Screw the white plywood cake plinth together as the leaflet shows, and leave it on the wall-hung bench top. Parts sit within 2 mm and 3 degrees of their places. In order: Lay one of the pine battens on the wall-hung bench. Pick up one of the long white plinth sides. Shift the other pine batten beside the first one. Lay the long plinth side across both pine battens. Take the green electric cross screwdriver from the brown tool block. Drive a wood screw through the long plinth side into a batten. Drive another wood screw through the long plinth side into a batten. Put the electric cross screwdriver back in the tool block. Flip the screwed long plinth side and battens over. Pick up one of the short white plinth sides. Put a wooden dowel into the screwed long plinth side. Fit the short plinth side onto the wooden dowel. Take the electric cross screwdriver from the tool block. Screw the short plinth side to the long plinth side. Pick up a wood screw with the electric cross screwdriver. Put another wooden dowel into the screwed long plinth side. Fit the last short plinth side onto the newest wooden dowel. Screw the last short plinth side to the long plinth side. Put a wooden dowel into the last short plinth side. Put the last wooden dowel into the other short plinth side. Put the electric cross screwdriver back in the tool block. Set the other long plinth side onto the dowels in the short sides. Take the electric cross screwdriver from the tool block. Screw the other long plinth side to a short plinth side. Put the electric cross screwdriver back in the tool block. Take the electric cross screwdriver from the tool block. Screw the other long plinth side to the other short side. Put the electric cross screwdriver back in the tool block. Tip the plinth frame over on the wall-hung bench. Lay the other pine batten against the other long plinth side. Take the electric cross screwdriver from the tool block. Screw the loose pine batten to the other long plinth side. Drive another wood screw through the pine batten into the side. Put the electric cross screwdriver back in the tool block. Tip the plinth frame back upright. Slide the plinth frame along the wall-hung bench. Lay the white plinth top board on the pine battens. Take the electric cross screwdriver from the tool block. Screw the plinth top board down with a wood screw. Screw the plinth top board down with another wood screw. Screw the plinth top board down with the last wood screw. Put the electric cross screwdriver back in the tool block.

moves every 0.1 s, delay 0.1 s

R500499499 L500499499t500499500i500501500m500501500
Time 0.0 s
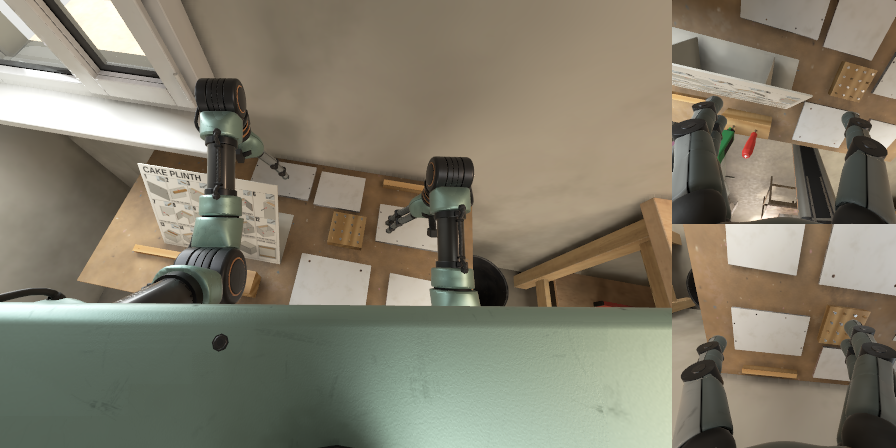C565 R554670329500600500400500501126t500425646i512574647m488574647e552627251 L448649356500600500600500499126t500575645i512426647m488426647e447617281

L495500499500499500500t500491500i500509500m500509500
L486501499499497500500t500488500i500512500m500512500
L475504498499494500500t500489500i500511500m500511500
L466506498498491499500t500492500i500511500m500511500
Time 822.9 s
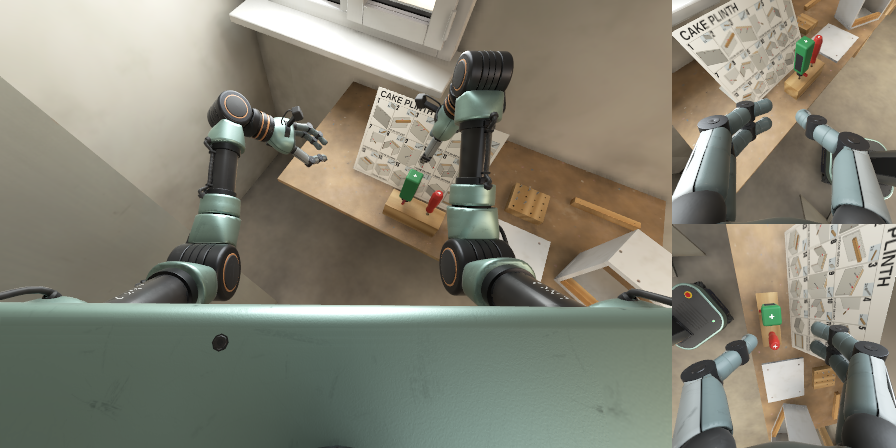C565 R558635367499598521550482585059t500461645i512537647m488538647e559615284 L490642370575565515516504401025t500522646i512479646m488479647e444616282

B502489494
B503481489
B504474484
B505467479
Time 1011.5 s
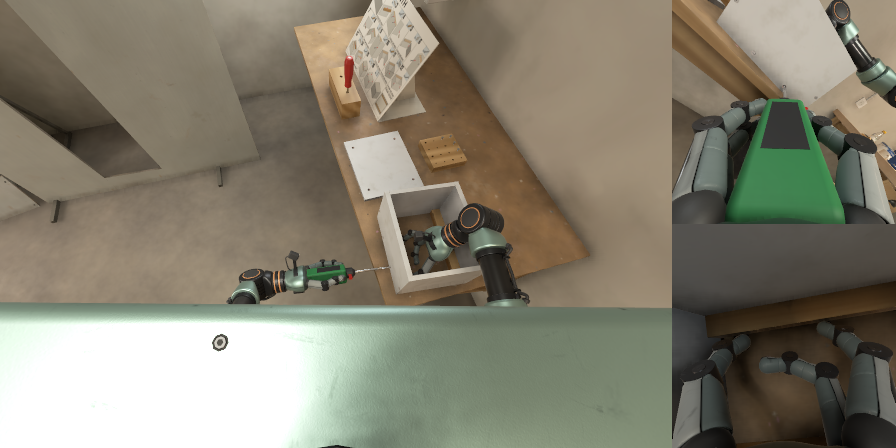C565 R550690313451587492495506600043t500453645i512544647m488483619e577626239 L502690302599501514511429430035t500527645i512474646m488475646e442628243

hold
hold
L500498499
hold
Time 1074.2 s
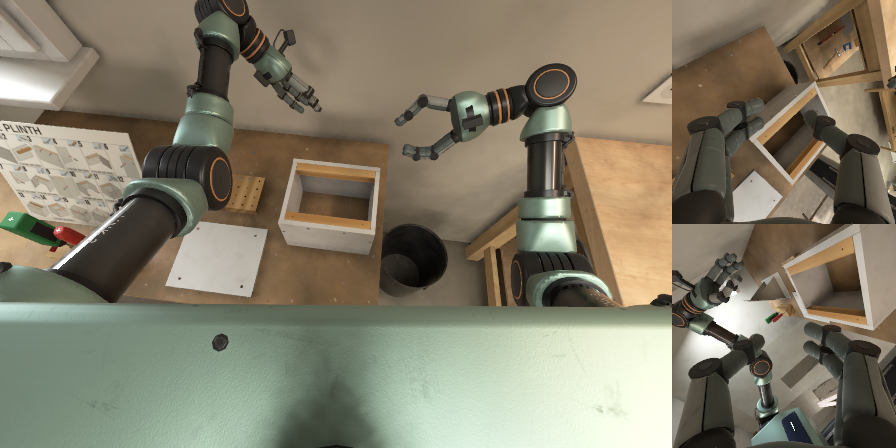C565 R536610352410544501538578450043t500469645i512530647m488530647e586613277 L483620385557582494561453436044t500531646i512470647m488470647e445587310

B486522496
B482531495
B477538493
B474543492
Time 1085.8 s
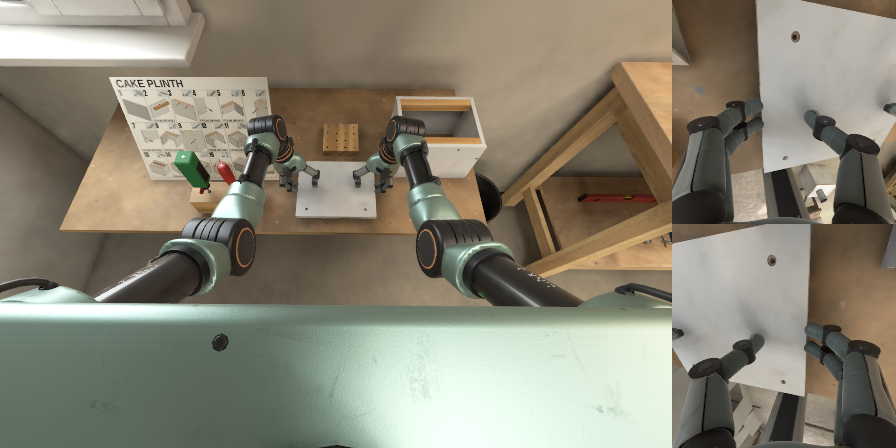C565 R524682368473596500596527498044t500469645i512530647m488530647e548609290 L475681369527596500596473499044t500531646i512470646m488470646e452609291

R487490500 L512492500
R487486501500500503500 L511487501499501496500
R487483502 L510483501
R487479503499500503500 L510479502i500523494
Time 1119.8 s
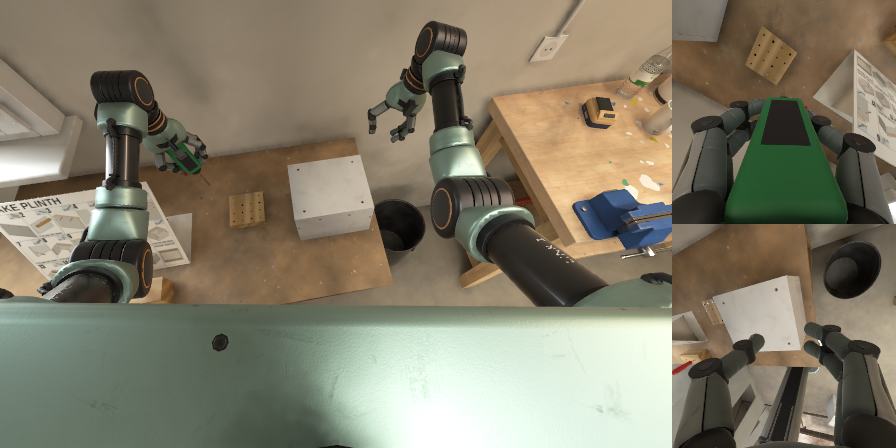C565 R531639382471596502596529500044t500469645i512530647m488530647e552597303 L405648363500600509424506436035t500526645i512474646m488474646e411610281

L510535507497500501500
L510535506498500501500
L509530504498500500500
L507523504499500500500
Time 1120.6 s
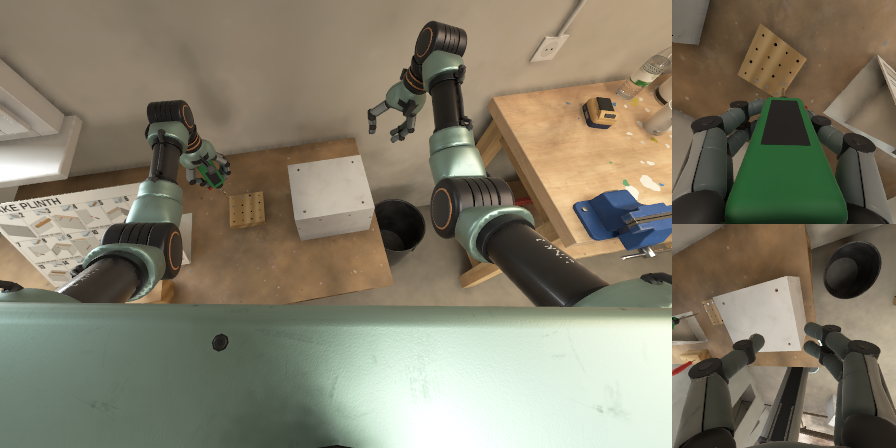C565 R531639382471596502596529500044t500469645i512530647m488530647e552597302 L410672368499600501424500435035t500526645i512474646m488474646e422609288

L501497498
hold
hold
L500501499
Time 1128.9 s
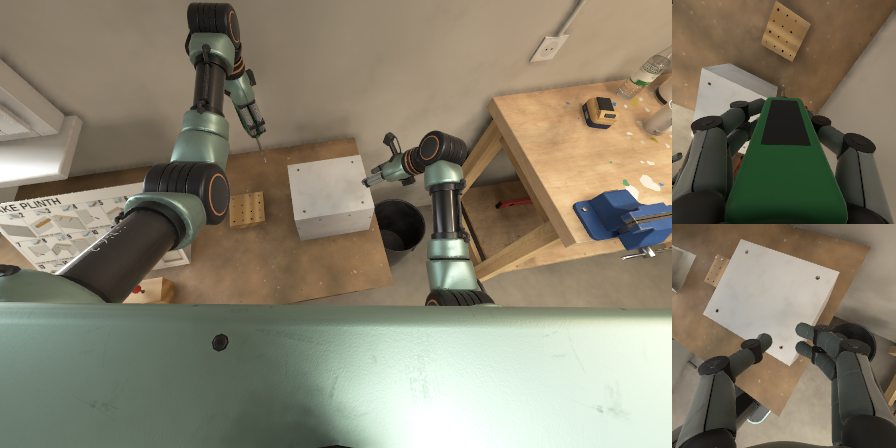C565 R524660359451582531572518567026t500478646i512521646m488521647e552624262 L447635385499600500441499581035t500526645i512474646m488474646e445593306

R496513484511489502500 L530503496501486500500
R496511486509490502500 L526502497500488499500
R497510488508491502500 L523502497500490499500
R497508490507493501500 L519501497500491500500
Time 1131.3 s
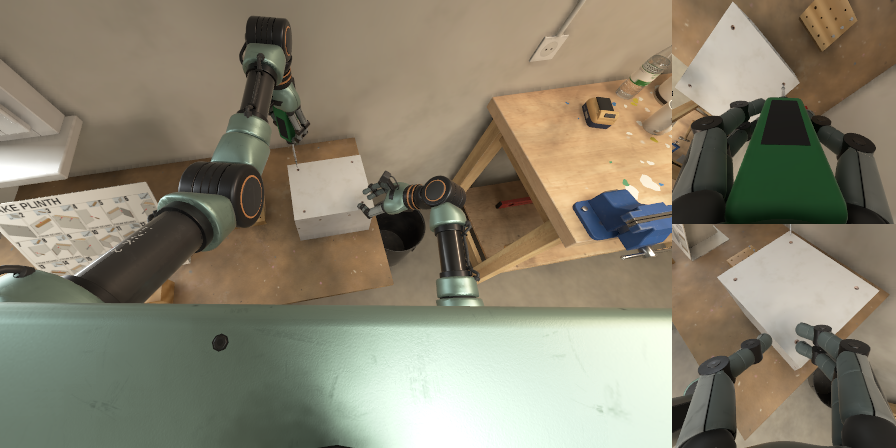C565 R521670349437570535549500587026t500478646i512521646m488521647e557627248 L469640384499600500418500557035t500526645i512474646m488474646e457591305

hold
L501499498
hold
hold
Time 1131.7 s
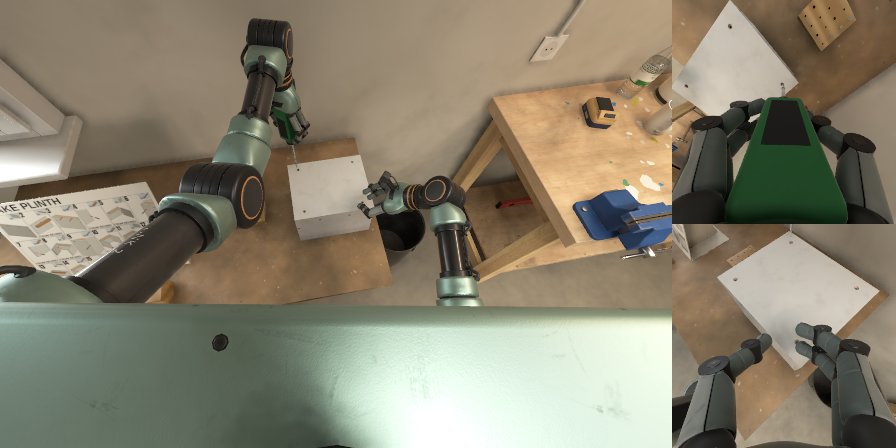C565 R521670349437570535549500587026t500478646i512521646m488521647e557627248 L469641384499600501418498557035t500526645i512474646m488474646e457592305

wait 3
L500499498
L501500498500500499500
L501502498
L500502498
L500502498
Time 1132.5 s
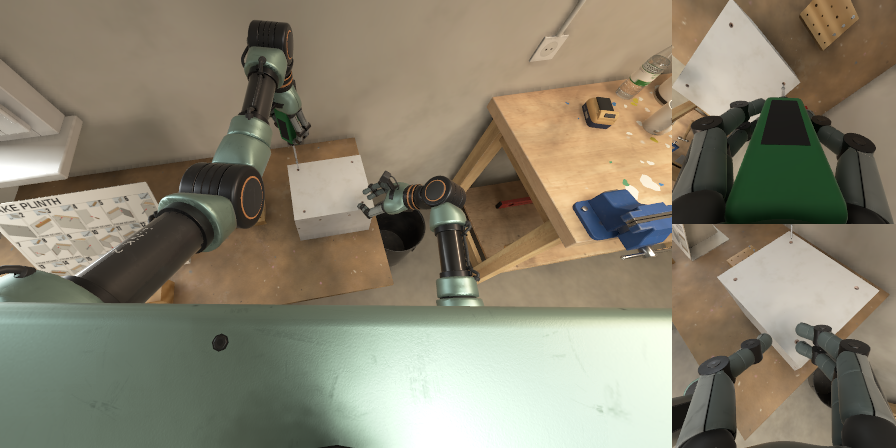C565 R521670349437570535549500587026t500478646i512521646m488521647e557627248 L469642384499600500418499557035t500526645i512474646m488474646e457592305

L500502498
L500502498
L499503498
L499503499
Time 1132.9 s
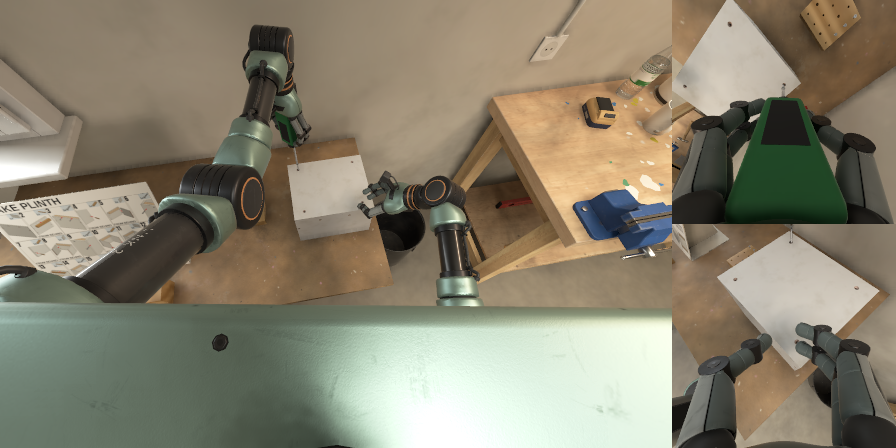C565 R521670349437570535549500587026t500478646i512521646m488521647e557627248 L469644384499600501418499557035t500526645i512474646m488474646e457592305

L499504498
L500506498
L499495499
L499490500
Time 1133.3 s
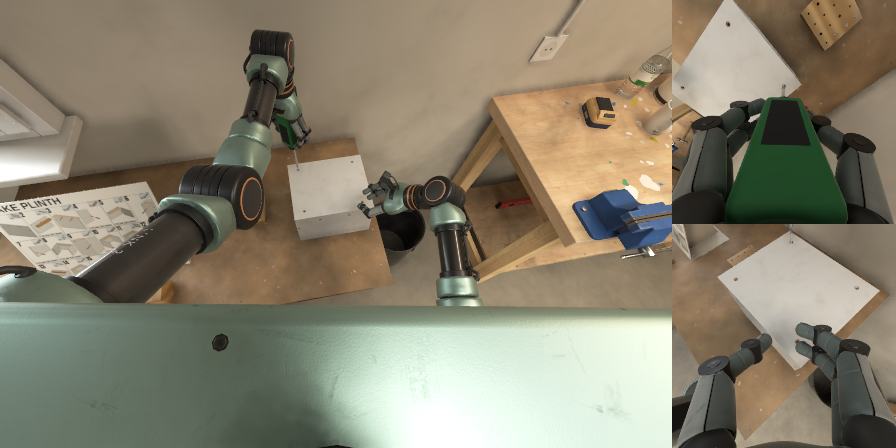C565 R521670349437570535549500587026t500478646i512521646m488521647e557627248 L469646384499600500418499557035t500526645i512474646m488474646e457592305

hold
hold
hold
hold
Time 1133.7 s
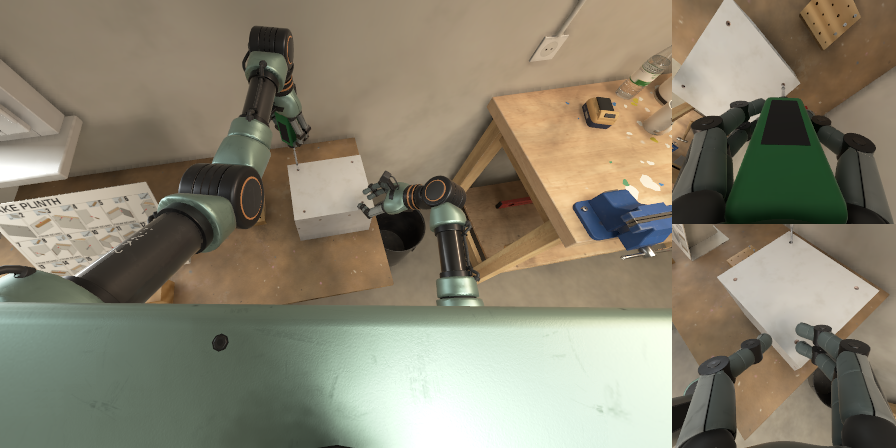C565 R521670349437570535549500587026t500478646i512521646m488521647e557627248 L469644384499600501418499557035t500526645i512474646m488474646e457592305

L500496498
L500494498
L501491497
L501489497
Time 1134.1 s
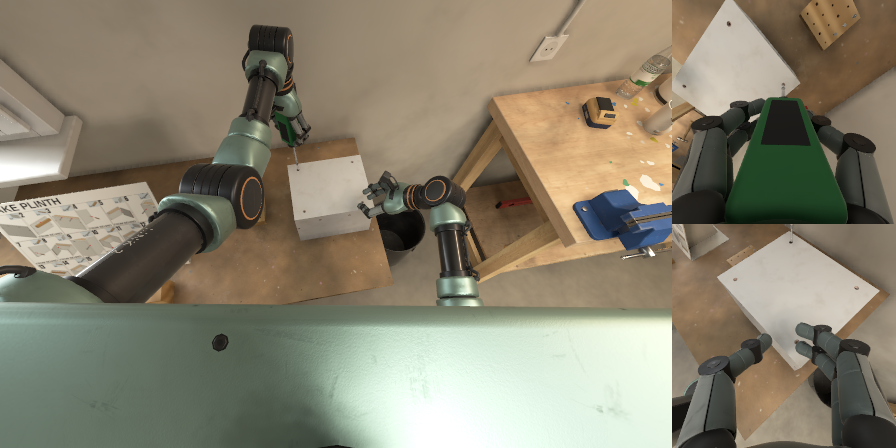C565 R521670348437570535549500587026t500478646i512521646m488521647e557627248 L469644384499600501418499557035t500526645i512474646m488474646e457592305

L501490498
L501491498
L500493498
L500495499
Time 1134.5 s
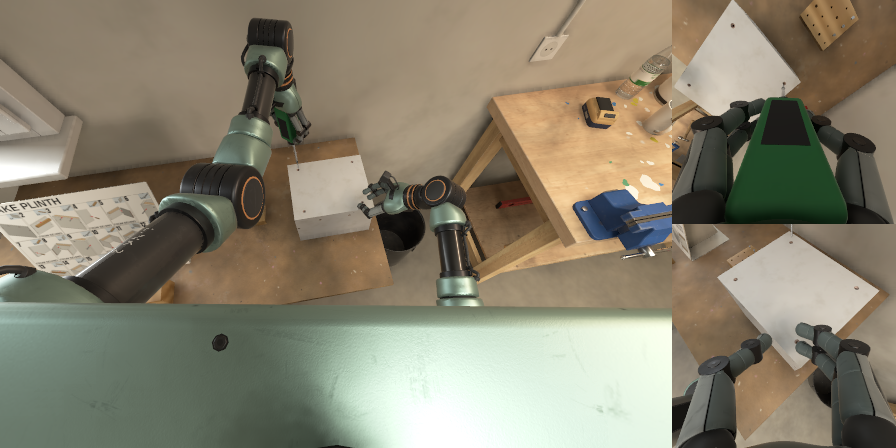C565 R521670349437570535549500587026t500478646i512521646m488521647e557627248 L470640384499600501418499557035t500526645i512474646m488474646e458592305

hold
L500497498
hold
hold
hold
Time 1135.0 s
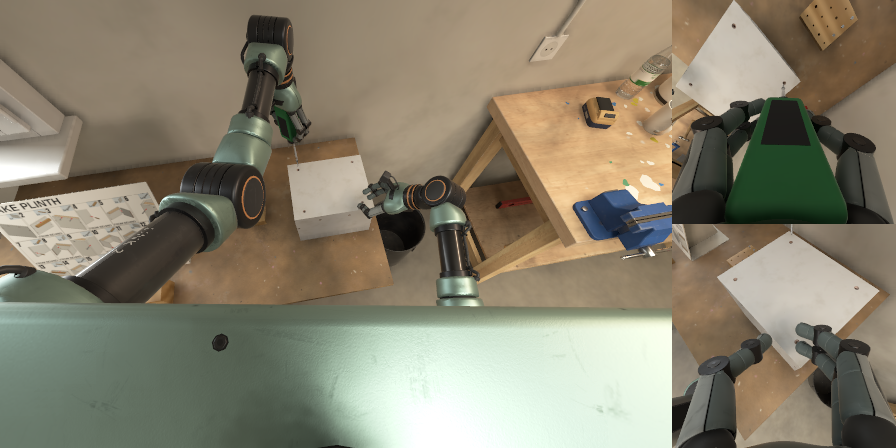C565 R521670349437570535549500587026t500478646i512521646m488521647e557627248 L470640384499600501418499557035t500526645i512474646m488474646e458592305

L499499499
L499501499500500501500
L499502499
L499503498
L499503498
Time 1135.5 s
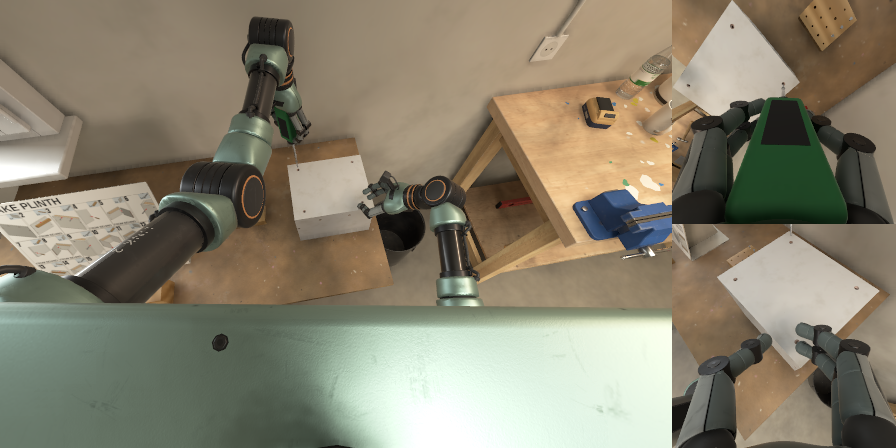C565 R521670349437570535549500587026t500478646i512521646m488521647e557627248 L469641384498600500418499557035t500526645i512474646m488474646e458591305

L499503498
L499503498
L499503498
L500503498
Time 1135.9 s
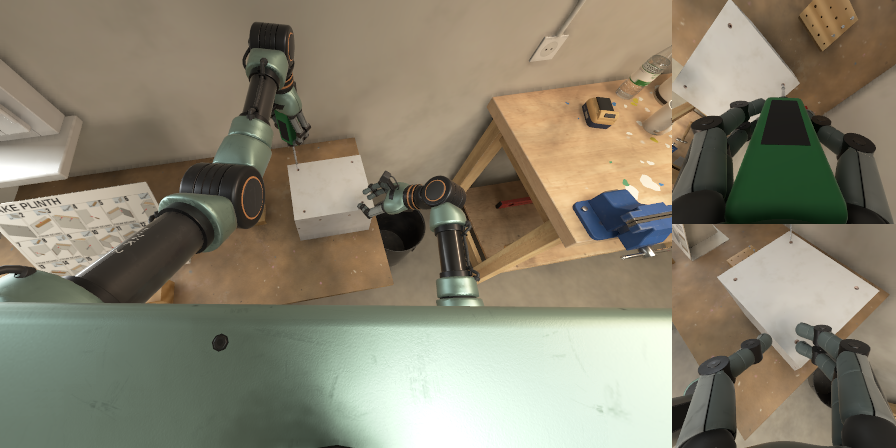C565 R521670349437570535549500587026t500478646i512521646m488521647e557627248 L469643384498600500418499557035t500526645i512474646m488474646e458592305

L500502499
L500502498
L499502498
L499502498
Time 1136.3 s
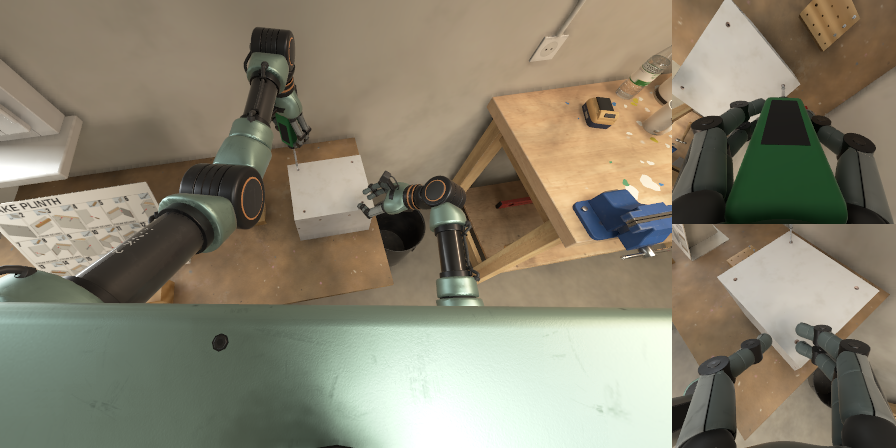C565 R521670349437570535549500587026t500478646i512521646m488521647e557627248 L469645384499600500418499557035t500526645i512474646m488474646e457592305

L499502499
L500502499
L500502498
L500502498
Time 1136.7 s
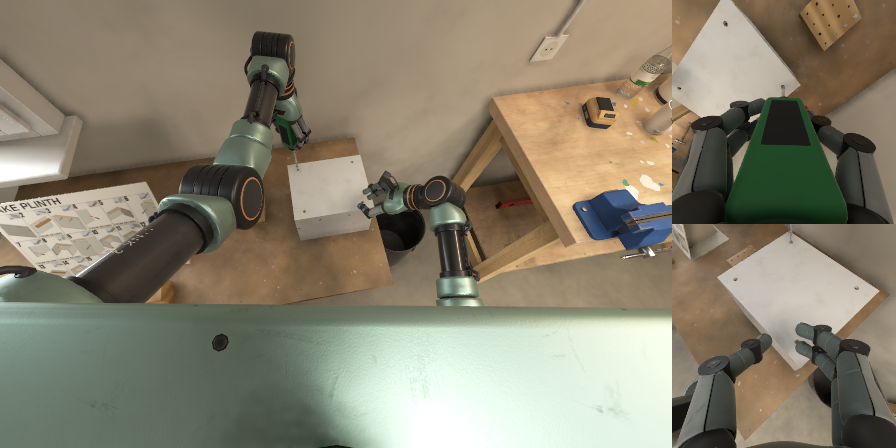C565 R521670349437570535549500587026t500478646i512521646m488521647e557627248 L469647384499600500418499557035t500526645i512474646m488474646e457592305

L500502498
hold
L500498499
L499498499
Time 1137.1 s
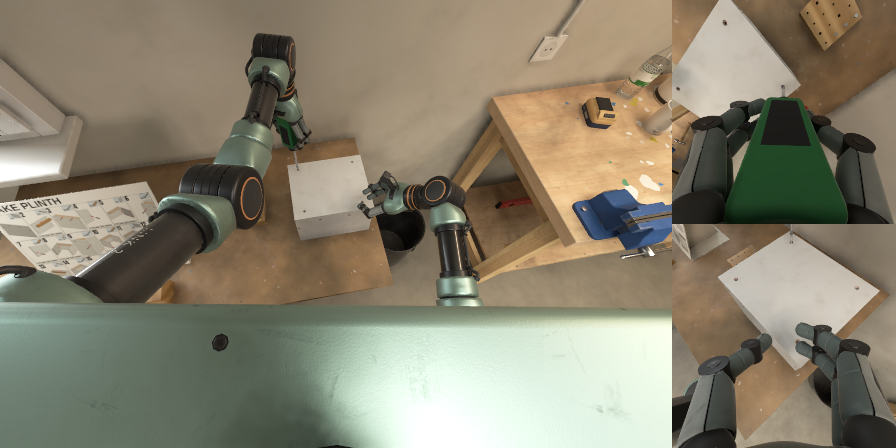C565 R521670349437570535549500587026t500478646i512521646m488521647e557628248 L469647385498600501418498557035t500526645i512474646m488474646e457592305

hold
hold
hold
hold
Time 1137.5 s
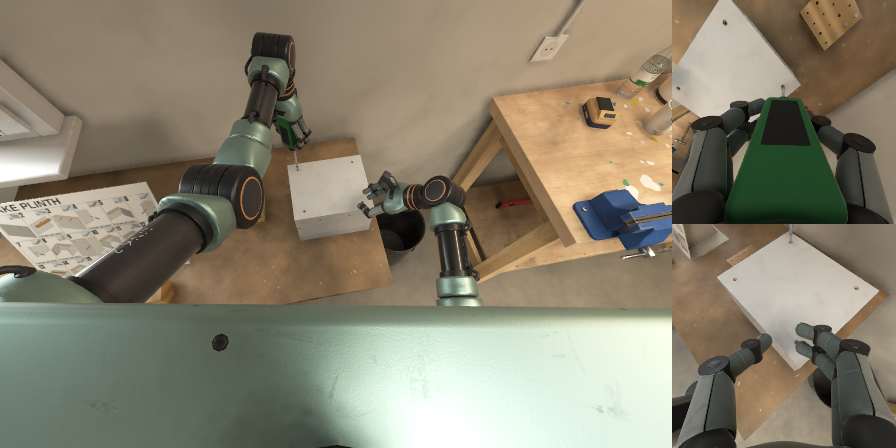C565 R521670349437570535549500587026t500478646i512521646m488521647e557627248 L469647384499600500418499557035t500526645i512474646m488474646e457592305

L500498498
R500500499
R499503499 L500498498
R499506499
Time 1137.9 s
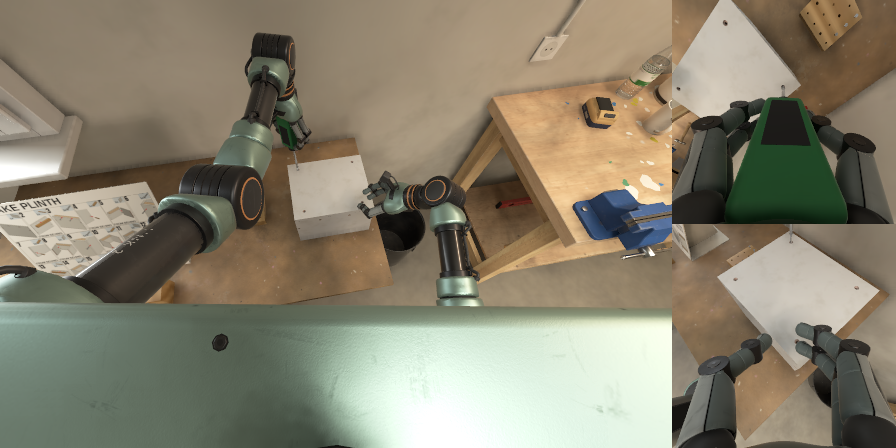C565 R521670349437570535549500587026t500478646i512521646m488521647e557627248 L469647384499600500418499557035t500526645i512474646m488474646e457592305

R498510499
R498513500
R499513500
R500510499
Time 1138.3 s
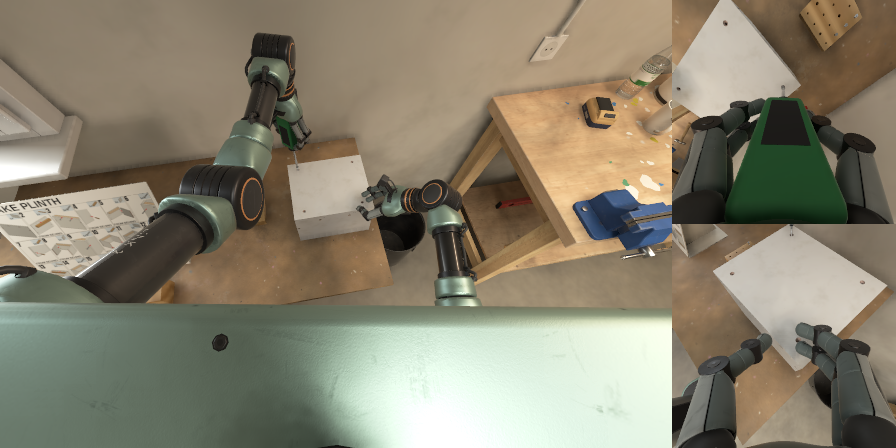C565 R520674349437570535549500587026t500478646i512521647m488521647e556627248 L469647384498600500418498557035t500526645i512474646m488474646e457592305

R500507498 Lt500459478i500536484m500536482
R500504499
hold
hold
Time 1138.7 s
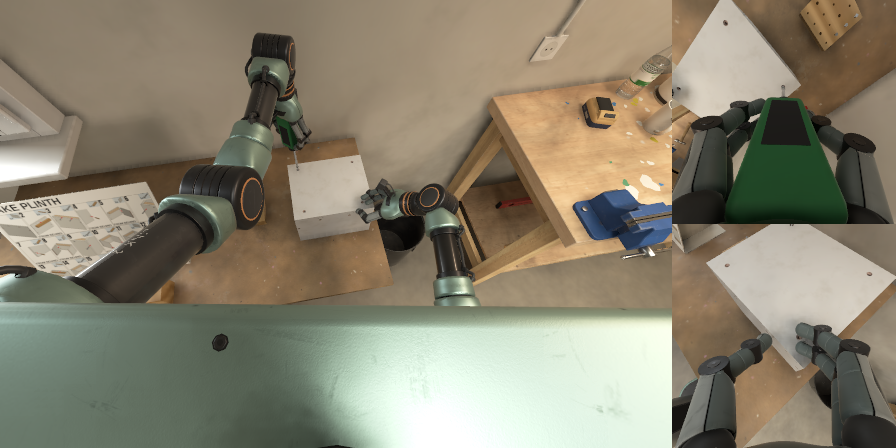C565 R520678349437569535549500587026t500478646i512521646m488520646e556627249 L469647384499600501418499557035t500526645i512474646m488474646e457592305

hold
R500501498
R500504498m500501500
R500507498
R500508498m500502501
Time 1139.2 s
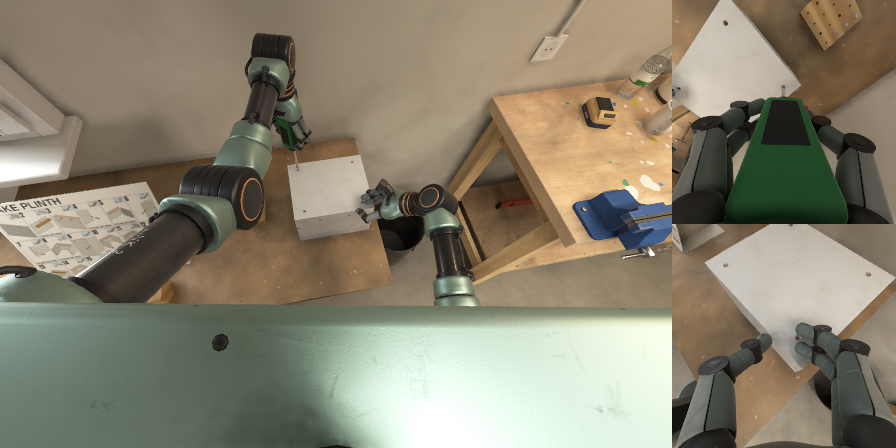C565 R520678350437569536550499587025t500478646i512521646m488519645e557627249 L469647384499600501418499557035t500526645i512474646m488474646e457592305

R500508497
R500508496m500504503
R499509496
Rm500505503
Rm500506504
Rm500507504
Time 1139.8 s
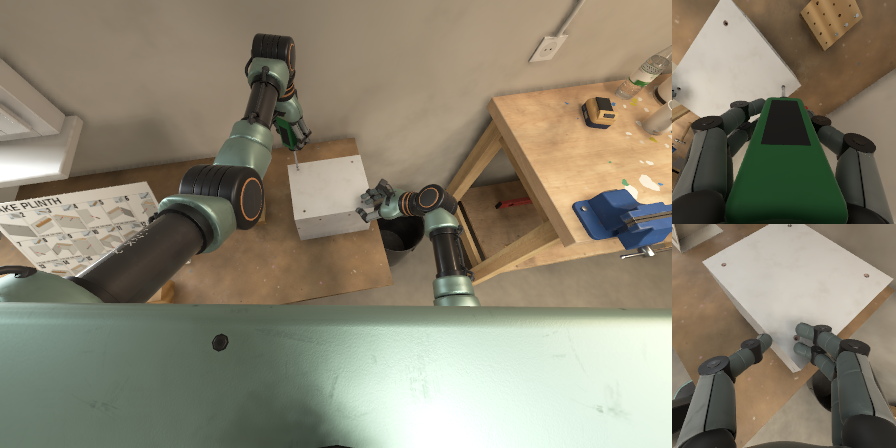C565 R520679350438569537550498587024t500478646i512521646m488518645e556627250 L469647384499600501418498557035t500526645i512474646m488474646e457592305

hold
Rm500508504
Rm500509504
hold
Rm500510504
Rm500510505 L499500499
Rm500511505 L499503499
L500506499
Rm500512504 L500507499
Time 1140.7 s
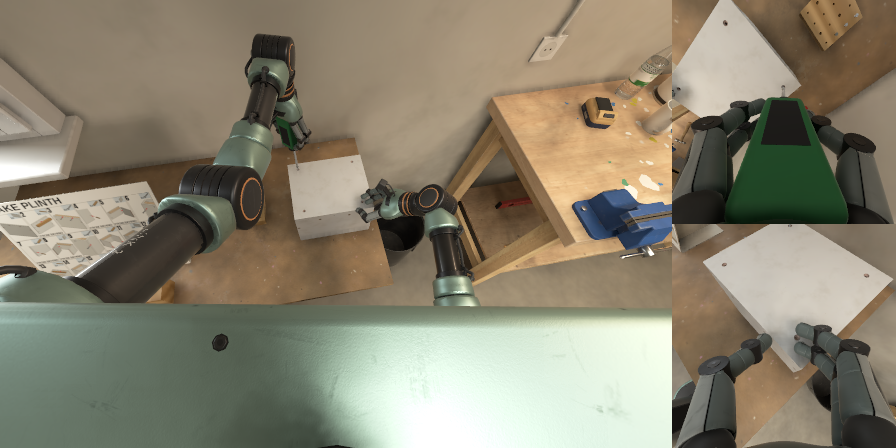C565 R520678350438569537550498587025t500478646i512521646m488519646e556627250 L469648385499600501418498557035t500526645i512474646m488474646e457592306

L499507500
L499507500
hold
Rm500512504 L499508499
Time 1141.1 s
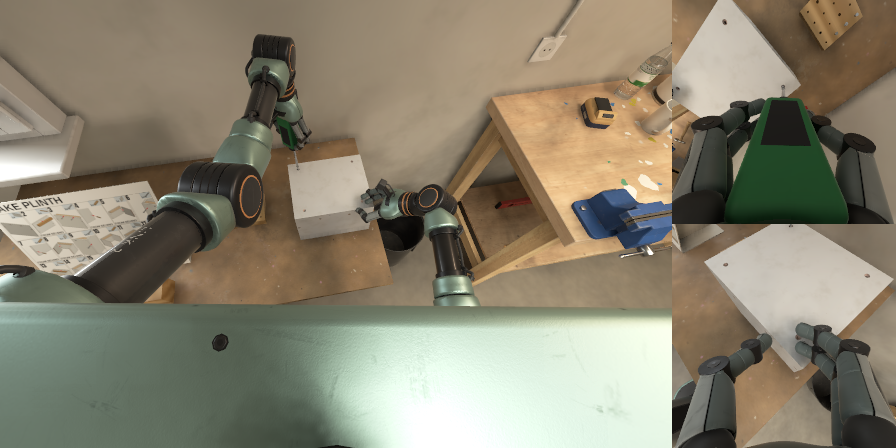C565 R520678351438569537550498587025t500478646i512521646m488520646e556627251 L469648386499600502417498556035t500526645i512474646m488474646e457592307

R499509498
hold
L499507499
Rm500512503
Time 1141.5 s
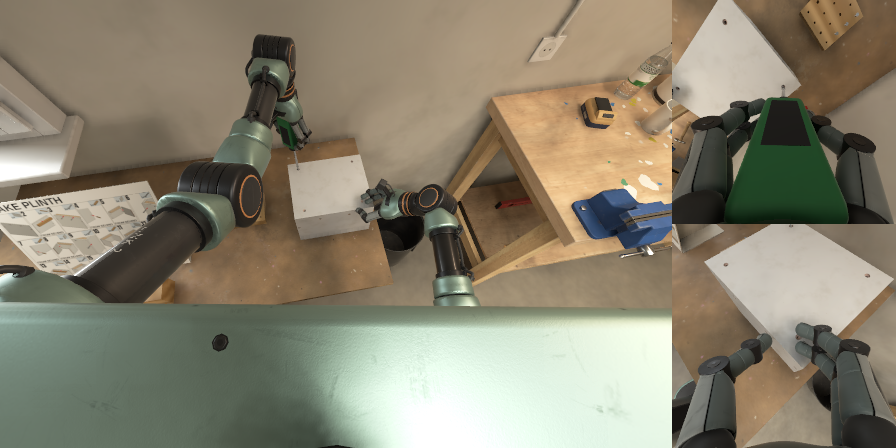C565 R520678351438569537550498587025t500478646i512521646m488520647e556627251 L469648386499600501417498556035t500526645i512474646m488474646e457592307

Rm500513503 L499507499
hold
L499507499
hold
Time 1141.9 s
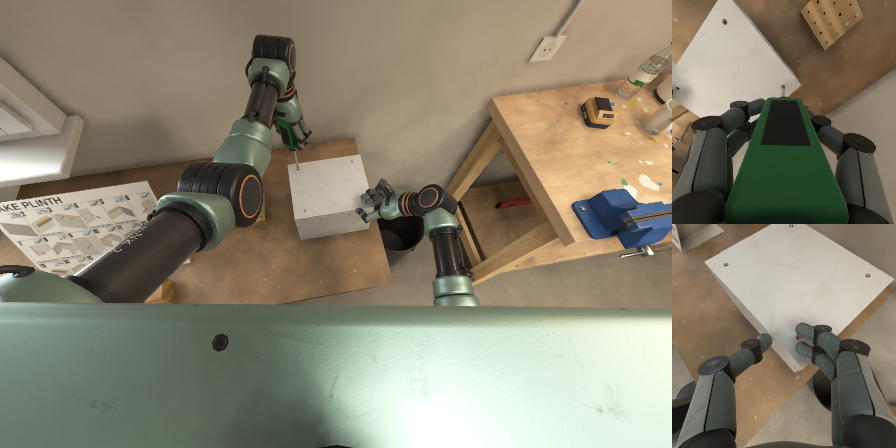C565 R520678351438569537550498587026t500478646i512521646m488521646e556627251 L469648386499600501417498556035t500526645i512474646m488474646e457592307

hold
R500509499m500513504
hold
L499507499
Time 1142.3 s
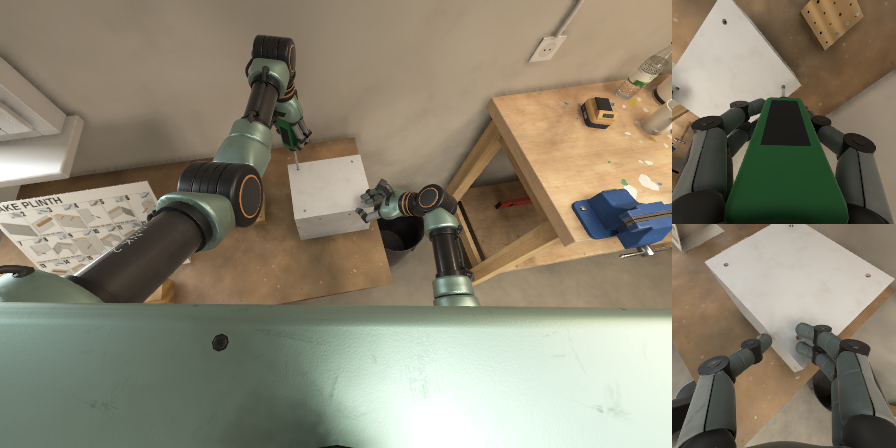C565 R520678351438569537550498587026t500478646i512521646m488521646e556627251 L469648386499600501417498556035t500526645i512474646m488474646e457592307

L499509499
L499512499
L499515499
L499518499
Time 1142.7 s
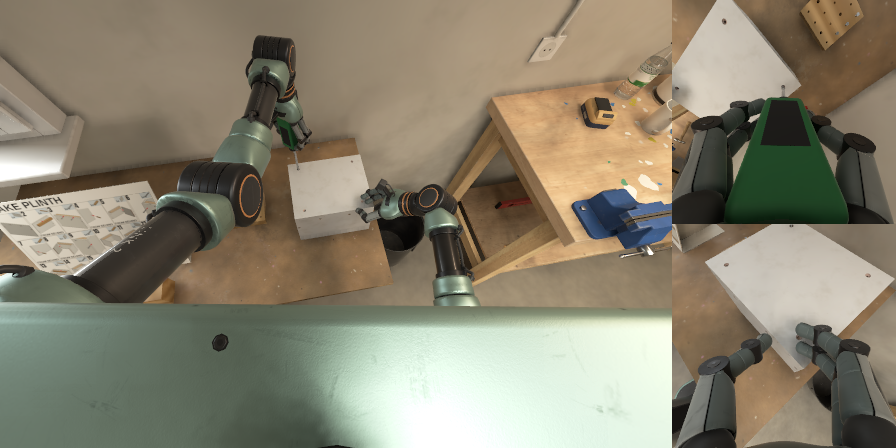C565 R520678351437569537549498587026t500478646i512521646m488521647e556627251 L469648386499600501417498556035t500526645i512474646m488474646e457591308

L499520499t500457475i500535485m500534485
Rm500512503 L499522499
R500511501 L499523499
L499523499
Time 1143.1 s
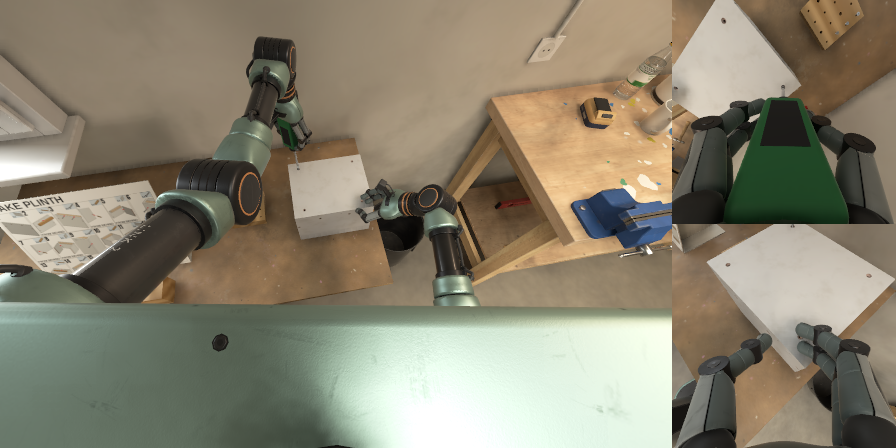C565 R520678351437569537549498587027t500478646i512521646m488523647e556628252 L469649387499600502417498556035t500526645i512474646m488474646e457591309

Rm500510502 L499524499
L499524499
L499524499
Rm500509502 L499525499
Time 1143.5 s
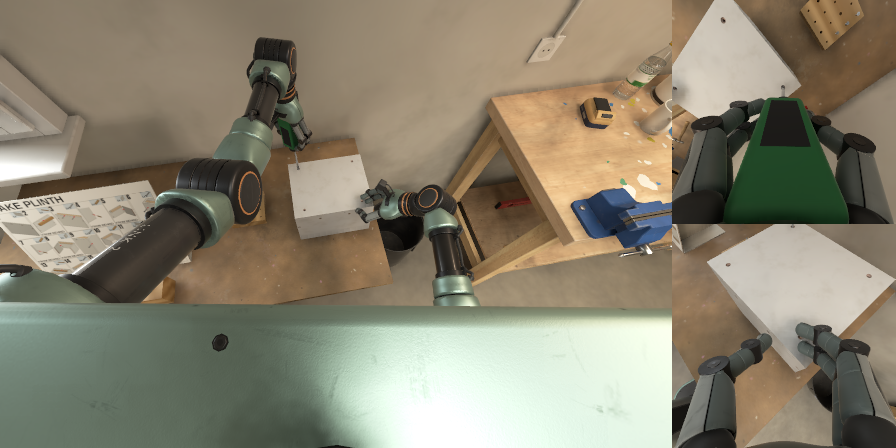C564 R520678351437568537549498587027t500478646i512521646m488523647e556628253 L469649387499600502417498556035t500526645i512474646m488474646e457591309

hold
Rm500508503
L498525499
Rm500507503
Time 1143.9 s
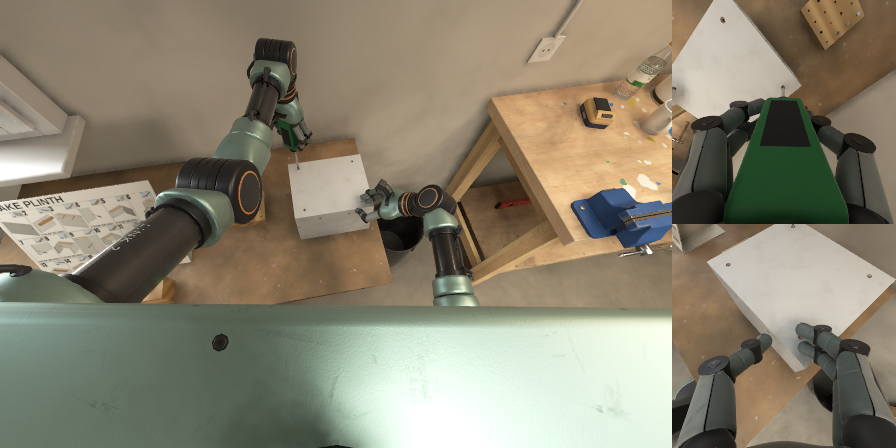C564 R520678351437568537549498587027t500478646i512521646m488523647e556628253 L469650387499600502417498556035t500526645i512474646m488474646e457591310

hold
Rm500507502 L499525499
Rm500506502
L499525499
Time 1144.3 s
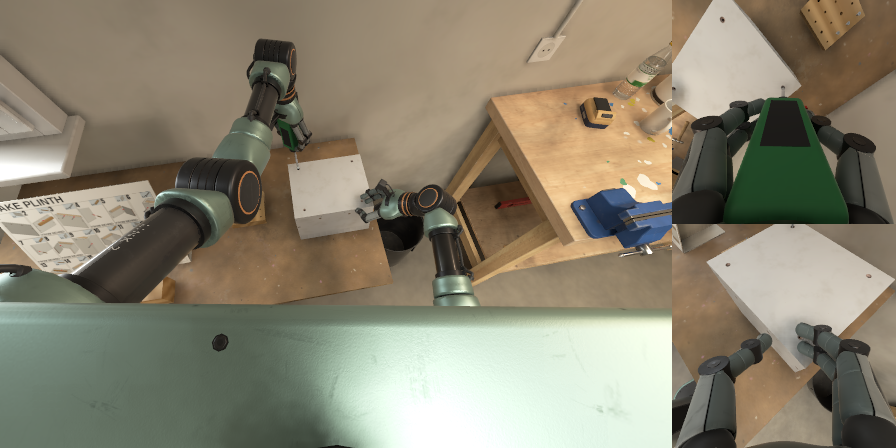C564 R520678352437568537549498587027t500478646i512521646m488523647e556628253 L469650387499600502417498556035t500526645i512474646m488474646e456590310

hold
R500512501m500505502
L499525498
R500511501
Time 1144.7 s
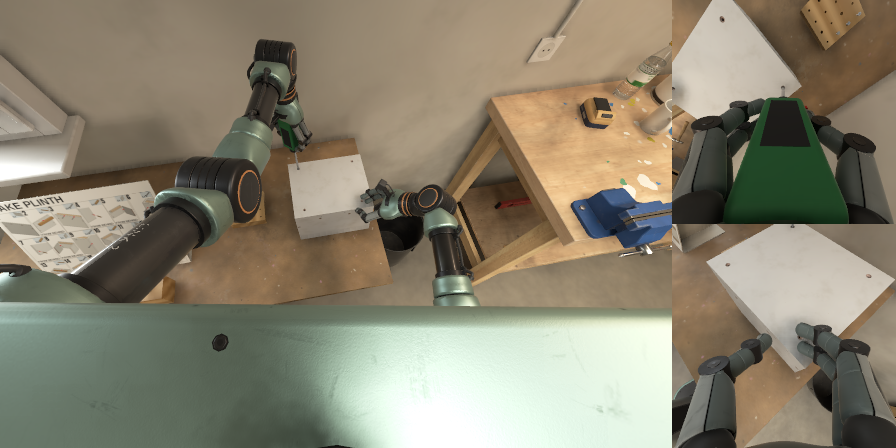C564 R520678352437568537550498587026t500478646i512521646m488522647e556628253 L469650387499600502417498556035t500526645i512474646m488474646e456590310

Rm500505502
R500512501 L499525499
hold
Rm500505502
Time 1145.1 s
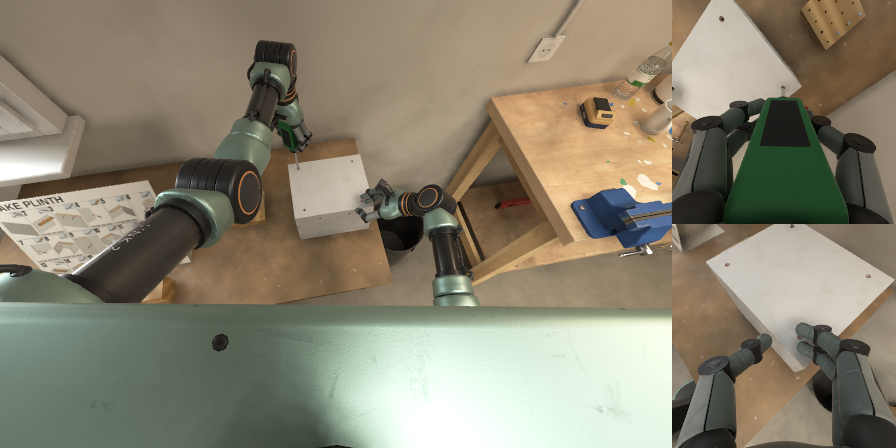C564 R520678352437568537550498587026t500478646i512521646m488522647e556628253 L469651387499600502417498556035t500526645i512474646m488474646e456590310

L498525499
Rm500504503
hold
L499525498
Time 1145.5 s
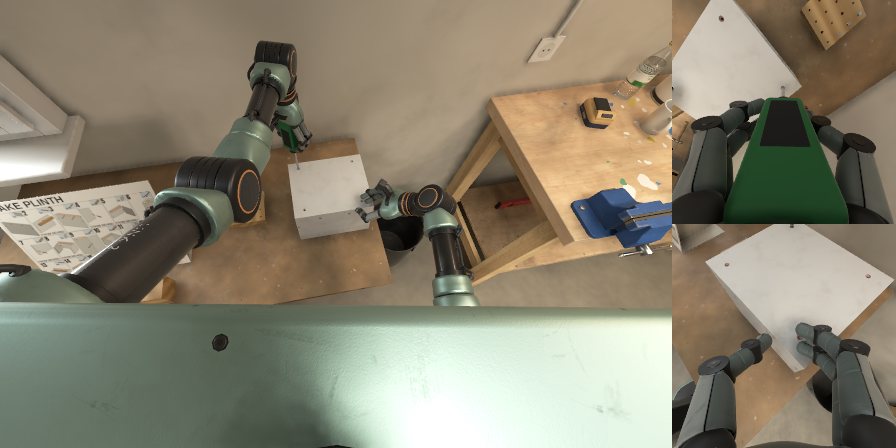C564 R520678352437568538550498587026t500478646i512521646m488522646e556628253 L469651387499600502417498555035t500526645i512473646m488474646e456590310

hold
Rm500505502 L499525498
L499525499
hold
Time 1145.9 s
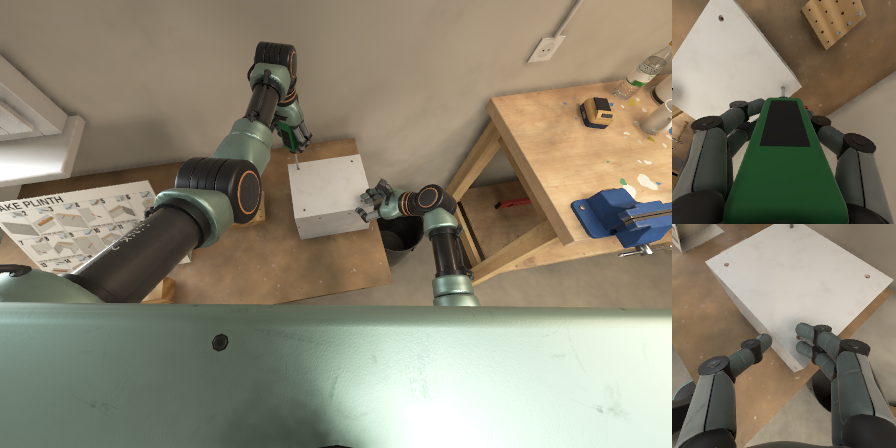C564 R520678352437568538550498587026t500478646i512521646m488521647e556628253 L469651387499600502417498555035t500526645i512473646m488474646e456590310

L498525499
hold
L499525498
L499525498
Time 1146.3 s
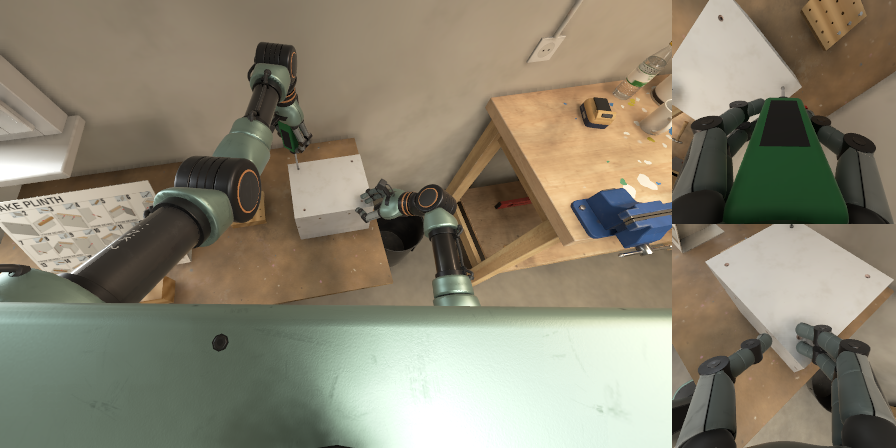C564 R520678352437568538550498587026t500478646i512521646m488521647e556628253 L469652387499600502417498555035t500526645i512473646m488474646e456590310

hold
L499525499
L499525499
hold
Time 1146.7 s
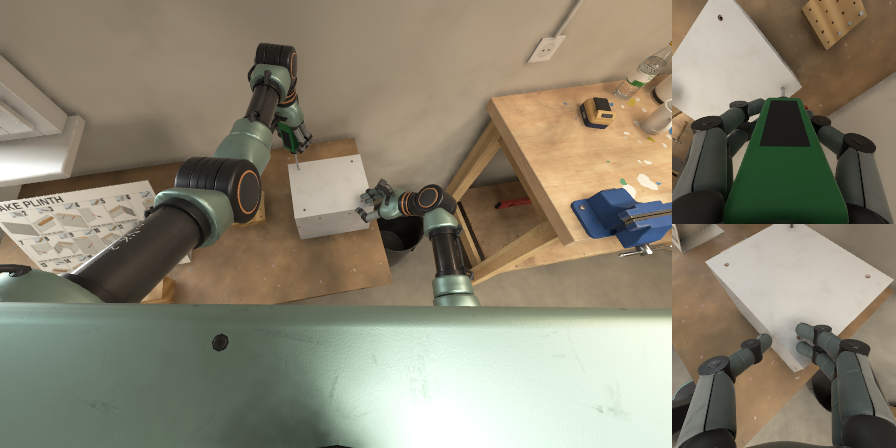C564 R520678352437568538550498587026t500478646i512521646m488521647e556628253 L469652387499600502417498555035t500526645i512473646m488474646e456590310

L498525498
Rm500504502
L499526498
hold
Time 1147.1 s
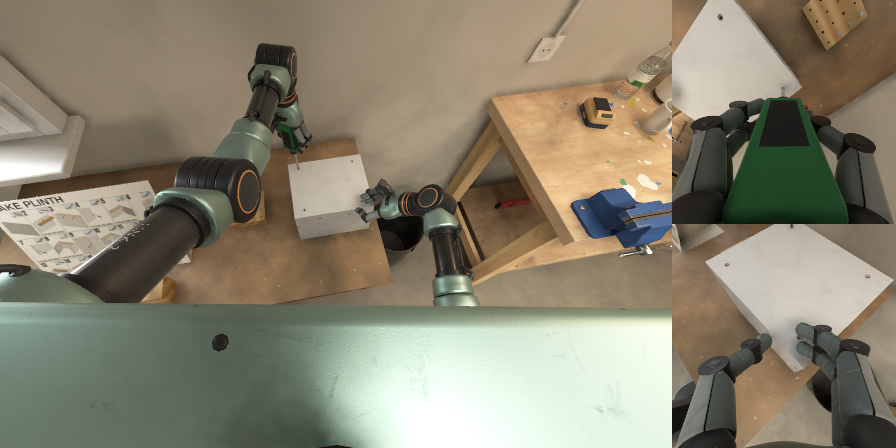C564 R520678352437568538550498587026t500478646i512521646m488521647e556628253 L469652387499600502416498555035t500526645i512473646m488474646e456590310

hold
R500509500
R500507500
R500503501m500503501
R500500502
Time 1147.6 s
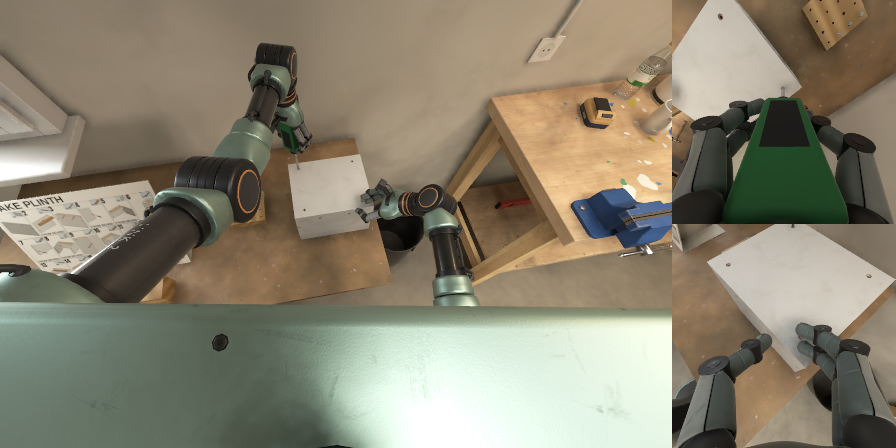C565 R520678351437569537549498587027t500478646i512521647m488523648e556628252 L469652387499600502416498555035t500526645i512473646m488474646e456590310

R500497503m500501500
R499496504m500499500
Rm500497499 L498526497
hold
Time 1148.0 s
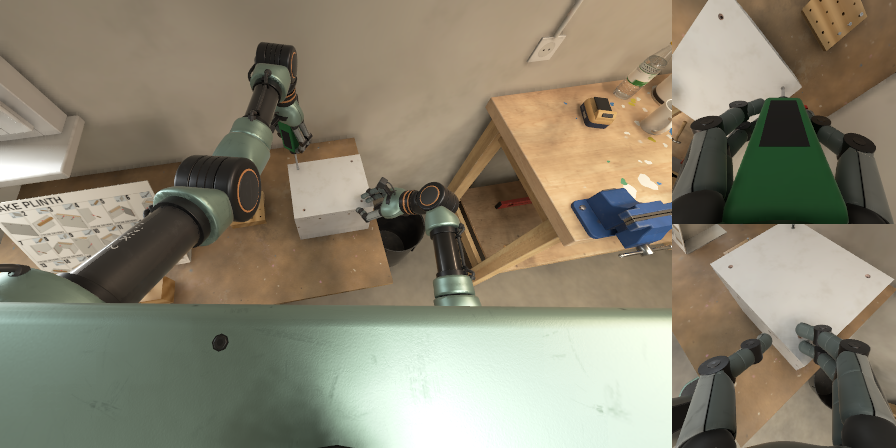C565 R520676351437569536549500587027t500478646i512521647m488524648e556628252 L469652387498600501416498555035t500526645i512473646m488474646e456590309

hold
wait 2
R499503505
R498504506
R498503507
